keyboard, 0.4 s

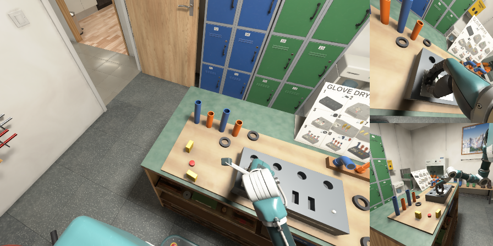R 242 628 232, 0 100 1, 61 -1 79, 17, tips 13 31 124, 24 63 126, 6 62 125, -10 42 57, -22 42 51. Base. Camera 732, 0 79 62, 100 0 0

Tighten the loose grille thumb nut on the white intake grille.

> a1 e12 z5 thumb -4 -13 3 index 1 9 2 middle 0 7 2 ring 0 -1 0
